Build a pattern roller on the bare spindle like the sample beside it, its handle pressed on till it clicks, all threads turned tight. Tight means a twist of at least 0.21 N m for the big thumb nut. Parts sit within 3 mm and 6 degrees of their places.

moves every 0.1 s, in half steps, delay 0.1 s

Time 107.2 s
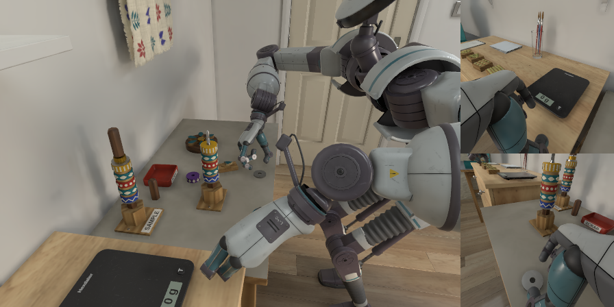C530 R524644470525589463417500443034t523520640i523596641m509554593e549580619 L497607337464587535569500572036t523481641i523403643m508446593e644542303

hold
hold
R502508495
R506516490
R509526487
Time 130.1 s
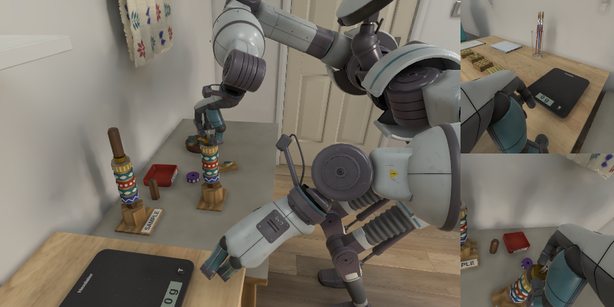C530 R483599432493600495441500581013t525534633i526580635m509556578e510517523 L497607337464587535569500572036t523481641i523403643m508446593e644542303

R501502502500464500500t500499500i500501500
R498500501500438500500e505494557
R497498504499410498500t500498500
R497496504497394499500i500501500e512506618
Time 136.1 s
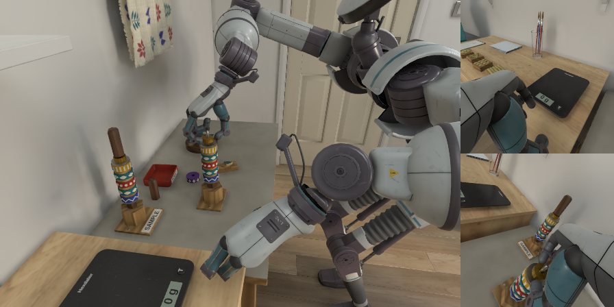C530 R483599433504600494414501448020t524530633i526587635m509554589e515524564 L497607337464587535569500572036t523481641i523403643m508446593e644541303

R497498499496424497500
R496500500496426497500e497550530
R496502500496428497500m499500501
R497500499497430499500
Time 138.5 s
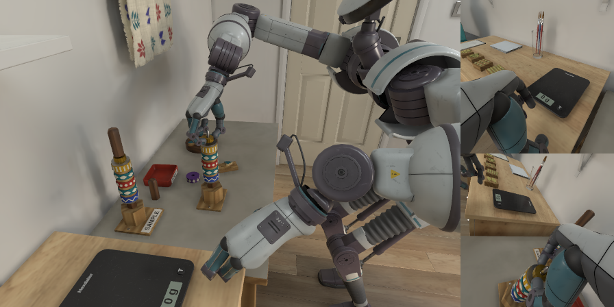C530 R483599433506600493419501442012t524535633i526580635m509554586e513533568 L497607337464587535569500572036t523481641i523403643m508446593e644541303

R502500499501596502500m500500496
R504500498503604501500m500500496e479460399
R504500498504610500500
R504500498504616500500m500501497e480466368
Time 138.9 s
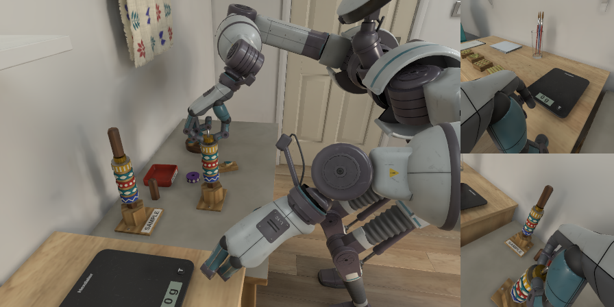C530 R483599433500600490400501508012t524535633i526580635m509554581e509529552 L497607337464587535569500572036t523481641i523403643m508446593e644541303

R504500498504616500500e483478362
R505500497504614500500e499452363
R505500496504600500500m500501499e515430378
R503498496504562500500e519440418
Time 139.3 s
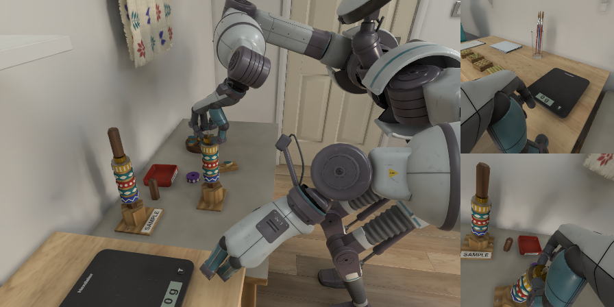C530 R483599433493600493433501575012t524535633i526580635m509555579e508520527 L497607337465587535569500572036t523481641i523403643m508446593e644541303

hold
hold
hold
hold
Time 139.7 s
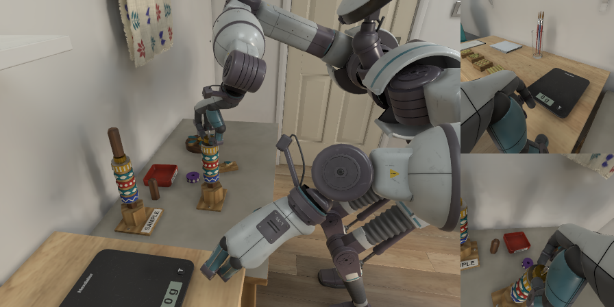C530 R483599433493600495442500581013t524535633i526580635m509555579e510517523 L497607337465587535569500572036t523481641i523403643m508446593e644541303

hold
hold
R504498498
hold
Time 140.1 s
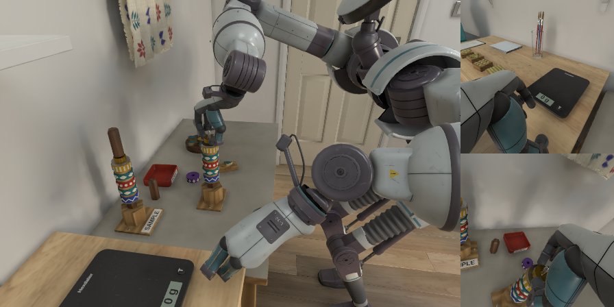C530 R483599432493600495441500581013t524535633i526580635m509555579e510517523 L497607337464587535569500572036t523481641i523403643m508446593e644541303

hold
hold
R502500499500496500500t501505498i501494498
R502500499500486500500t500501500i500499500
R500500500500462500500t500499500i500501500
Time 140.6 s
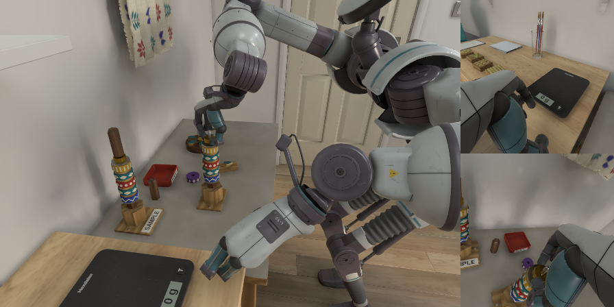C530 R483599432493600495438500579013t525534633i526580635m509555579e510517523 L497607337464587535569500572036t523481641i523403643m508446593e644541303

R498498501499438498500e505492562
R497498504499412498500t500499500i500501500
R498496505497394499500t500498500i500501500e512504618
R498498505497384499500t500495501i500504500
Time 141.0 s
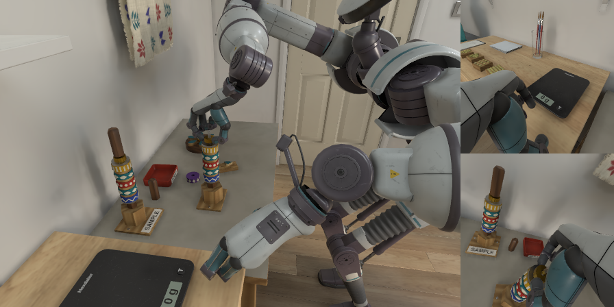C530 R483599432498600493406500535015t525533633i526582636m509555579e511516539 L497607337464587535569500572036t523481641i523403643m508446593e644541303

R497496504496384500500t500496500e518532635
R496500502496390500500t500498500i500504500m500499504
R497500499496398500500e520530599
R497500499497408499500m500499506e517524574
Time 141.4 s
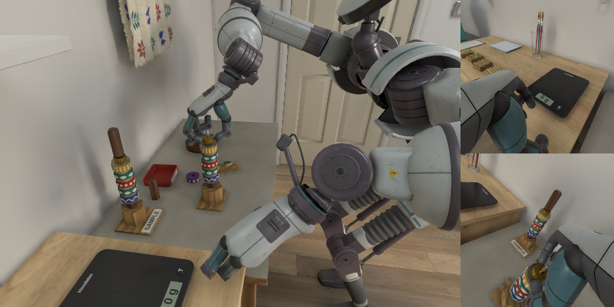C530 R483599432504600494408501461021t525529634i526587636m509554582e514522561 L497607337464587535569500572036t523481641i523403643m508446593e644541303

R497498499497418499500m500500507
R497498499496426497500m500500507e503540543
R496500500496428497500m500500506
R496500500496430497500m500500504
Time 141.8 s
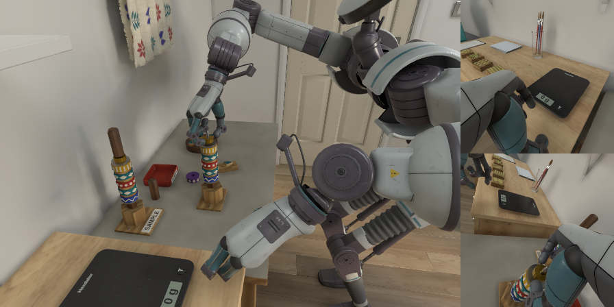C530 R483598432507600496441501420021t525529634i526587636m509554590e515528569 L497607337464587535569500572036t523481641i523403643m508446593e644541303

R497502499497430499500
R497500499497428499500
R499502498499426498500m500500501e475576476
R499502498498432496500
